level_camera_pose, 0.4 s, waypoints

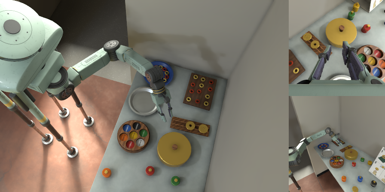R 127 1302 521, 29 76 -57, -88 -1 -47, 33. Base. Camera 1473, 1 90 44, 100 -1 0
R532825380529576443412499453033 B500500500

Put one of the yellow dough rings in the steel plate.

R549836410547573451441485421033
